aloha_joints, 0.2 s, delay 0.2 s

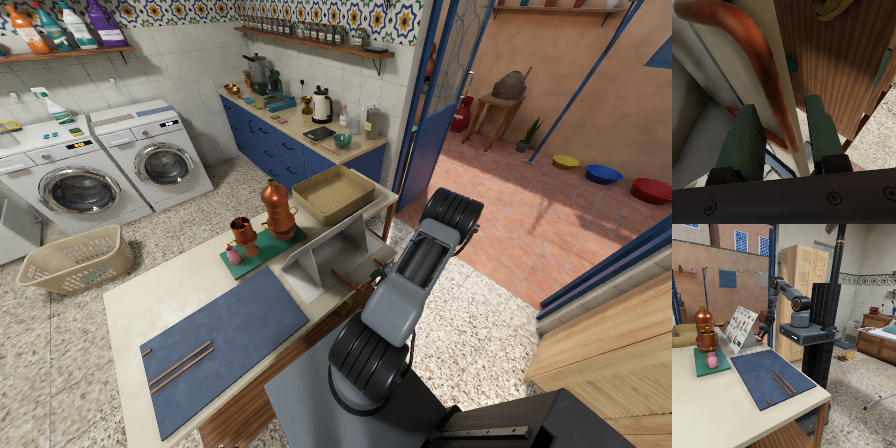R joints 76 57 115 69 50 -63, 268 -288 835, 65 35 -68, -71 -5 -70, 34. Torso joints 584. Base. Camera 4 117 1613, 55 -42 -72, -61 -80 0
[1.329, 0.987, 2.013, 1.201, 0.867, -1.096, 0.36, 0.584, 0.000, 0.000, 0.000]

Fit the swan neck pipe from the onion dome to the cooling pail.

[1.438, 1.133, 2.034, 1.454, 1.122, -1.514, 0.36, 0.584, 0.000, 0.000, -0.001]
